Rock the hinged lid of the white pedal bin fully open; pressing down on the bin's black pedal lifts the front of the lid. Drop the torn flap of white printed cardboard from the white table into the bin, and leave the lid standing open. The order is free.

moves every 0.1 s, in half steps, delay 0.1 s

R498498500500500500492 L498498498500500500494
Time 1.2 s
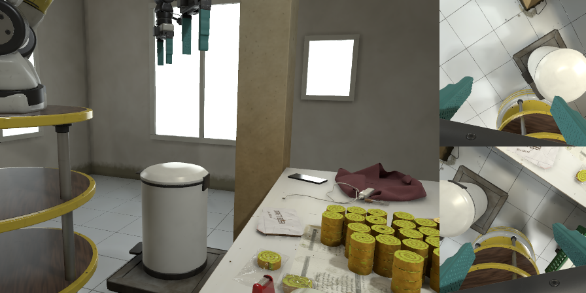C510 R483476485500600500543500410110e408375451 L443476612500600500543500410110e373384563

R491506511500504500500 L493512493500502498500
R481518532500510500478 L488536485501506494483
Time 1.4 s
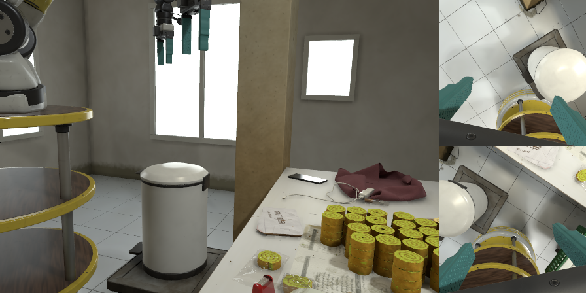C510 R483477486500600500542500409110e408375451 L443477611500600500542500409110e373384563

R468530553500514500500 L480560476501510492500
R459540570500518500465 L473578467503512488479
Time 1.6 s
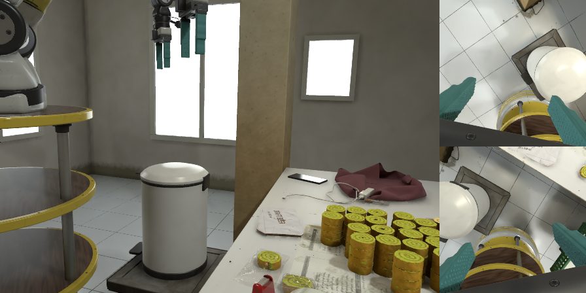C510 R478481494500600500535500406081e409376453 L440487608504600500538499407084e371383562

R454544580500522500500 L472588461503514486500
R451544583500524498486 L470590461501514486489
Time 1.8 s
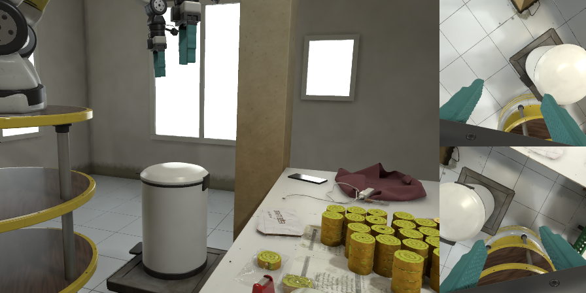C510 R473487503500600499527499404065e410376457 L437497604510600501533498405072e368382562

R451544583500524498500 L470590461501514488500
R451544581502524500487 L470590461503514488489
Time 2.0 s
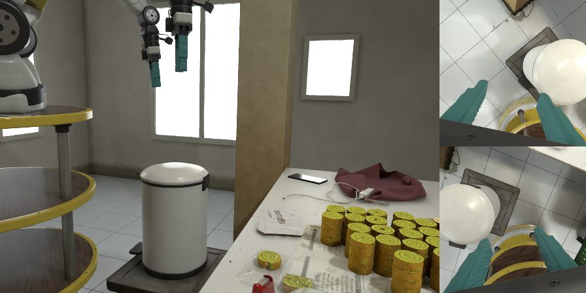C510 R468492513500600499518499402051e411377462 L434507599514599501527497404061e367382563

R454546580502524500500 L472590461503514486500
R453546582502522500486 L472590461501514486489
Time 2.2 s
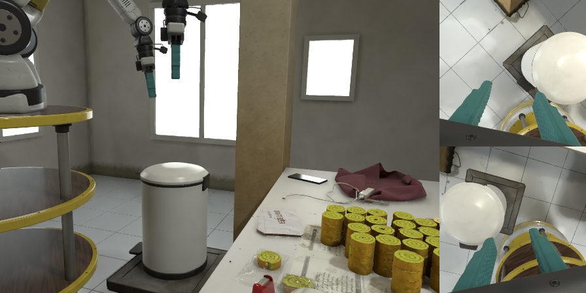C510 R463497522500600499508499400038e412378468 L431518595519598501522497402050e367383565

R451544581502522500500 L470590461501514486500
R451544581500524500487 L470590461501514486489
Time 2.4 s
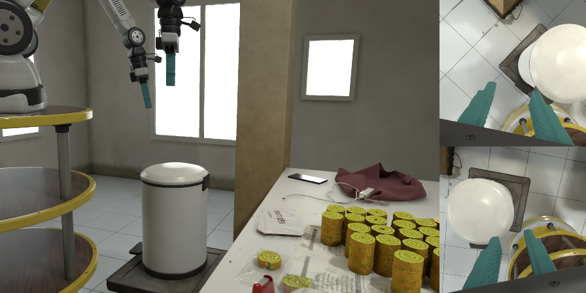C510 R459501529500600500502500400034e413380475 L429526592523597501518497402048e368386569

R453546582500524500500 L472588461503514486500
R453546582502522500480 L472590461503514488489
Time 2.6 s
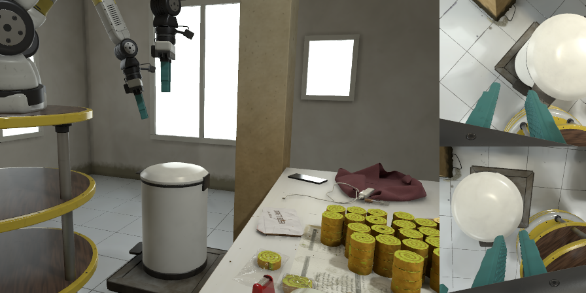C510 R454506539500600499492499400021e414383483 L425536588528596500512497401037e370391576

R454544580502522500500 L472590459501514488500
R454542580502524498500 L472588459501512486490
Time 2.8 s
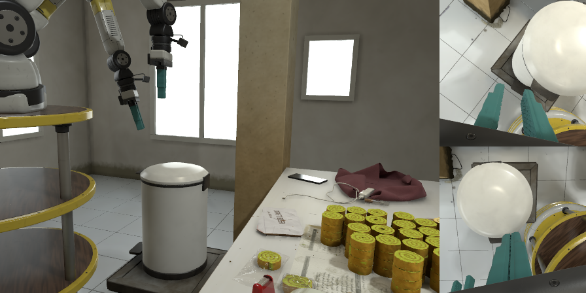C510 R449511548500600499484499401000e413386491 L422546584532595499506497400026e373398583

R459538568502520498500 L472590461501512486500
R471528549502514500500 L474592463503512488484
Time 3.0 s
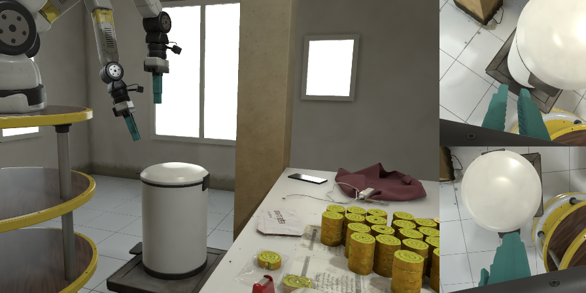C510 R444516556500600500476500403000e411390498 L419557579537593498502497400016e376408591

R483514528502508500500 L479594466503512488500
R493504509 L481594468503512490500
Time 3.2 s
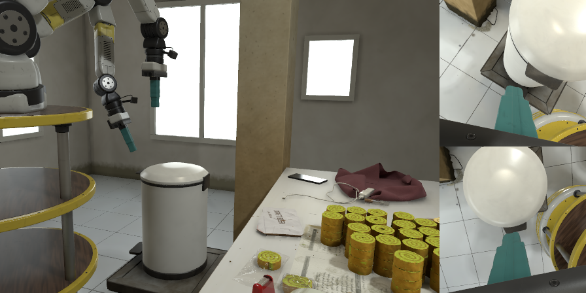C510 R442518560500600500472500404000e411391501 L417570575542591497496498400000e380420598

R498500500500500500500 L485596472501508492500
L491600475501506494500
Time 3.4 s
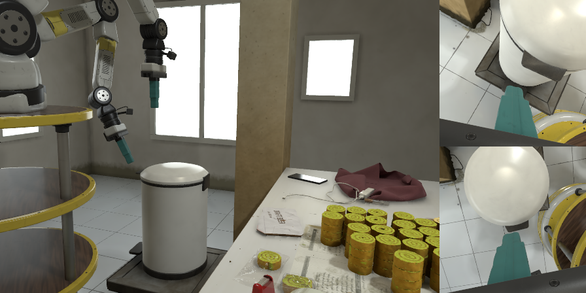C510 R442518560500600500472500404000e411391502 L415578573544590496493499400000e383434603

L494600479503506494500
R498498496 L498600484503504494500
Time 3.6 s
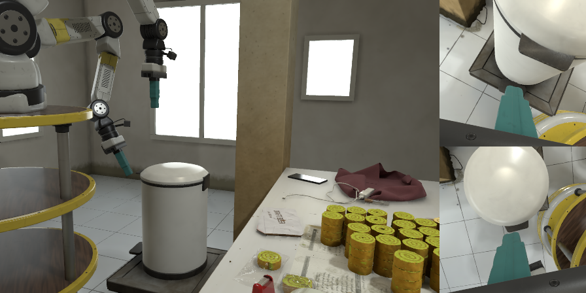C510 R442518560500600500472500404000e411391502 L415593570546589495490500400000e386448606

L501602486
L505602488500502500500
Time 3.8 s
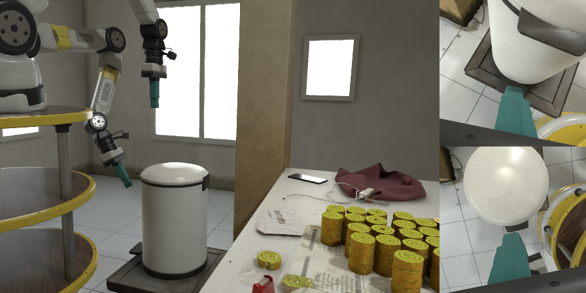C510 R442518560500600500472500404000e411391502 L415602569547588495490500400000e388461607

L509600491
L511600495e503602490
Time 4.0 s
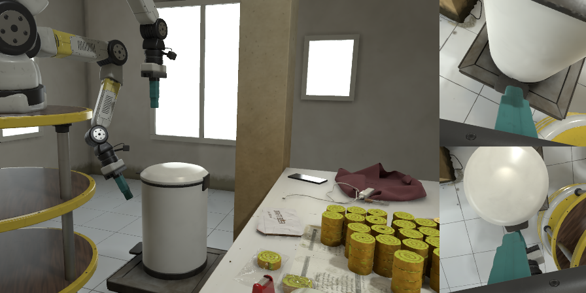C510 R442518560500600500472500404000e411391502 L416613568546588494489499401000e389473607

L511600495
L511600495
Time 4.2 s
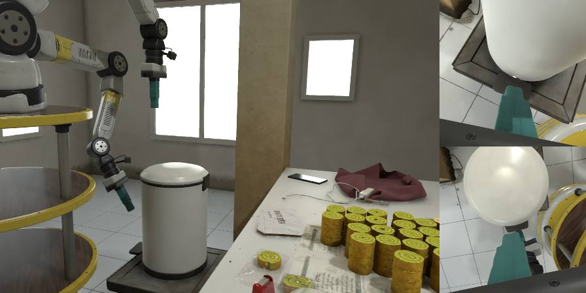C510 R442518560500600500472500404000e411391502 L418628567546588494489499401000e389484605

L509584495
L506562497
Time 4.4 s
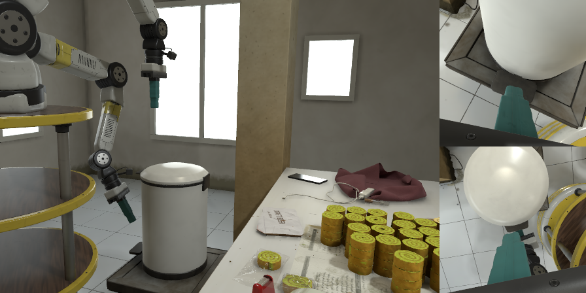C510 R442518560500600500472500404000e411391502 L419635567546588494489499401000e389493603

L504536496
hold
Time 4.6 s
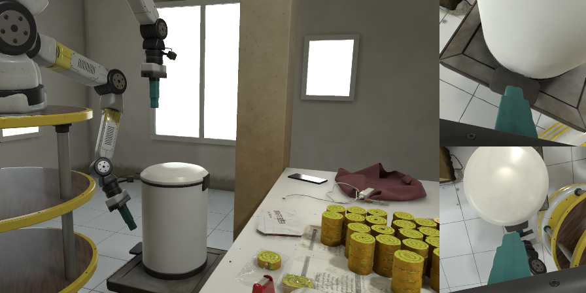C510 R442518560500600500472500404000e411391502 L419640567546588494489499401000e388497602

hold
hold
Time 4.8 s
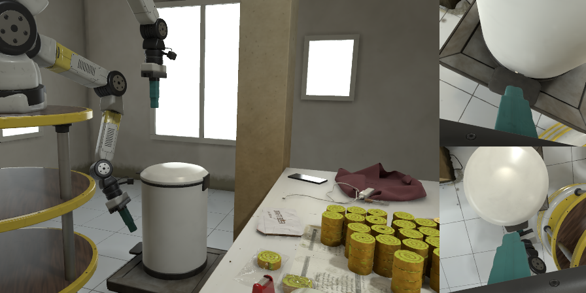C510 R442518560500600500472500404000e411391502 L419640567546588495489500401000e389498602

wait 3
R498496496
hold
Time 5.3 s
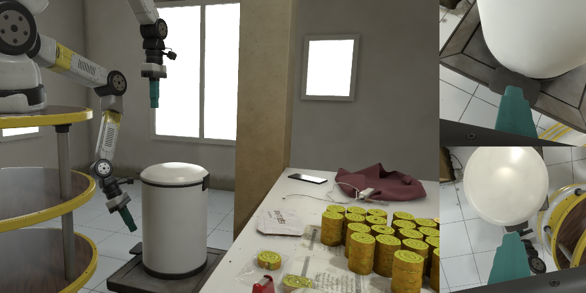C510 R442518560500600500472500404000e411391502 L419640567546588495489500401000e389497602

hold
L500500498
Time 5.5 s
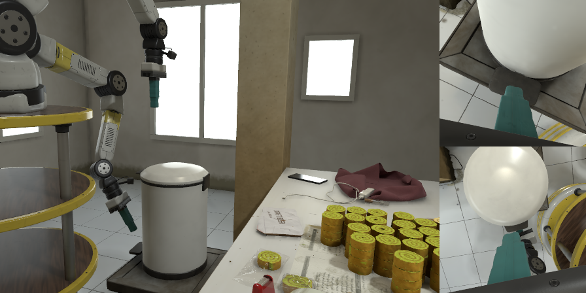C510 R442518560500600500472500404000e411391501 L419640567546588495489500401000e389497602

L507520495500498498500
L513542489
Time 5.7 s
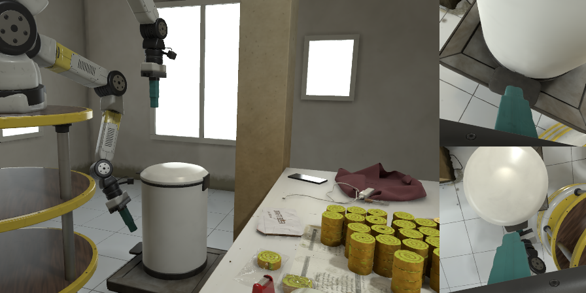C510 R442518560500600500472500404000e411391502 L420643566547588495490500400000e388499601

L515552488502496500500
L513552489502496500500
